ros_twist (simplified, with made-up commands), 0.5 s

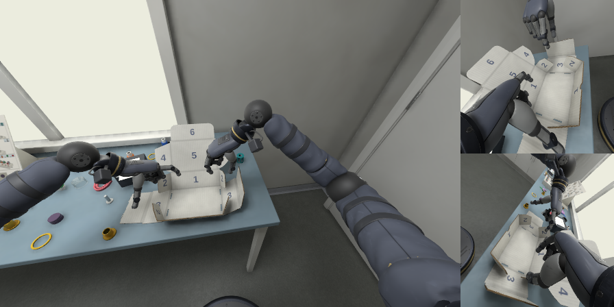R 489 -13 175, 0 0 -100, 7 100 0, 31, tips 15 15 124, 15 78 125, 6 44 75, -10 40 66, -21 39 60. L 473 198 126, -13 -16 -98, -65 76 -4, 96, tips 29 32 113, 25 -124 107, 6 -44 74, -10 -40 66, -19 -37 82. Base. Camera 134 -9 551, 76 -8 -65, -10 -99 0

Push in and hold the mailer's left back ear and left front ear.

right_twist: {linear: {x: -0.004, y: 0.032, z: -0.024}, angular: {x: -0.02, y: -0.05, z: 0.02}}
right_gripper: {position: 0.031}
right_thumb: {thumb_x: 0.000, thumb_y: 0.000, thumb_z: 0.000}
right_index: {index_x: 0.000, index_y: 0.000, index_z: 0.000}
right_middle: {middle_x: 0.000, middle_y: 0.000, middle_z: 0.000}
right_ring: {ring_x: 0.000, ring_y: 0.000, ring_z: 0.000}
right_little: {little_x: 0.000, little_y: 0.000, little_z: 0.000}
left_twist: {linear: {x: -0.008, y: 0.062, z: -0.004}, angular: {x: -0.17, y: 0.22, z: 0.61}}
left_gripper: {position: 0.096}
left_thumb: {thumb_x: 0.000, thumb_y: 0.000, thumb_z: 0.000}
left_index: {index_x: 0.000, index_y: -0.011, index_z: -0.004}
left_middle: {middle_x: 0.000, middle_y: 0.000, middle_z: 0.000}
left_ring: {ring_x: 0.000, ring_y: 0.000, ring_z: 0.000}
left_little: {little_x: -0.001, little_y: -0.003, little_z: 0.010}
cmd_vel: {linear: {x: 0.000, y: 0.000}, angular: {z: 0.000}}
